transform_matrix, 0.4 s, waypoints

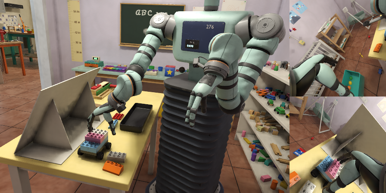R 540 -142 103, 0 1 -100, 42 -91 -1, 78, tips 13 -6 104, 18 84 105, 4 84 105. L 471 172 243, 0 0 -100, -100 0 0, 81, tips 13 10 103, 18 -89 104, 3 -90 105. Base. Camera 938 341 457, -75 -57 -33, -61 79 5
right matrix: 0.907 0.421 0.001 0.540 0.421 -0.907 0.014 -0.142 0.007 -0.012 -1.000 0.103; gripper: 0.078; thumb: 0.013 -0.006 0.104; index: 0.018 0.084 0.105; middle: 0.004 0.084 0.105
left matrix: 0.000 -1.000 -0.003 0.471 -1.000 0.000 0.001 0.172 -0.001 0.003 -1.000 0.243; gripper: 0.081; thumb: 0.013 0.010 0.103; index: 0.018 -0.089 0.104; middle: 0.003 -0.090 0.105
base: 0.000 0.000 0.000

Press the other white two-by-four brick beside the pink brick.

right matrix: 0.870 0.493 0.003 0.526 0.493 -0.870 -0.001 -0.083 0.002 0.002 -1.000 0.073; thumb: 0.013 -0.005 0.104
left matrix: 0.000 -1.000 -0.001 0.470 -1.000 0.000 0.000 0.174 0.000 0.001 -1.000 0.243
